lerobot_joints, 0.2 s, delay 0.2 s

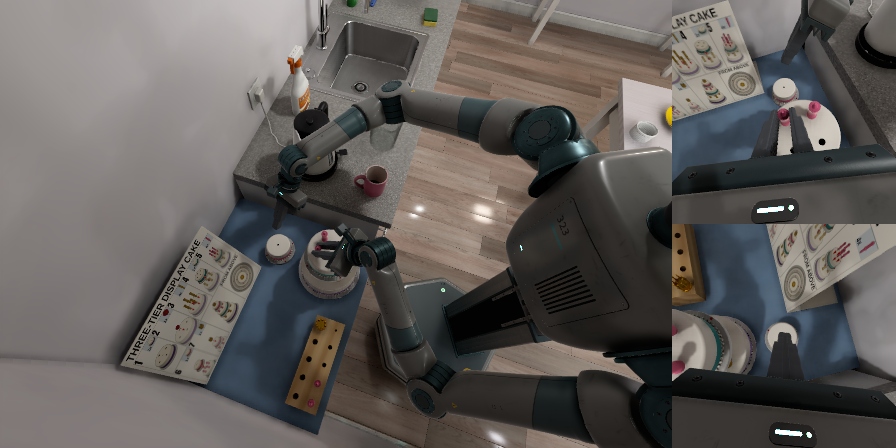R joints 42 53 -54 89 -110 59 -16, 670 -363 209, 33 29 -90, 66 -75 0, 0. L joints 35 -5 -66 99 9 -82 -144, 547 -238 259, 51 -40 -76, -62 -78 0, 18. Torso joints 927. Base. Camera 568 111 1196, -8 -41 -91, -99 15 2
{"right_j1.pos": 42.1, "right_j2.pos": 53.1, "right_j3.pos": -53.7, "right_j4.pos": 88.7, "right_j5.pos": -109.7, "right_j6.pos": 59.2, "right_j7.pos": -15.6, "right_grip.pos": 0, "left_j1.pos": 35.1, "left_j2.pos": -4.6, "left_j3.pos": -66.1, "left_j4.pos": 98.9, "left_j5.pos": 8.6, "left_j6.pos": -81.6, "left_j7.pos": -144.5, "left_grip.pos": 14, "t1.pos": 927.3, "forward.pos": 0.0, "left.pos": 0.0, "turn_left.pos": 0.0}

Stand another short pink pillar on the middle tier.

{"right_j1.pos": 42.1, "right_j2.pos": 53.1, "right_j3.pos": -53.7, "right_j4.pos": 88.6, "right_j5.pos": -109.7, "right_j6.pos": 59.1, "right_j7.pos": -15.7, "right_grip.pos": 0, "left_j1.pos": 34.5, "left_j2.pos": -4.4, "left_j3.pos": -66.2, "left_j4.pos": 98.3, "left_j5.pos": 8.2, "left_j6.pos": -80.5, "left_j7.pos": -144.7, "left_grip.pos": 8, "t1.pos": 927.7, "forward.pos": 0.2, "left.pos": 0.2, "turn_left.pos": 0.0}
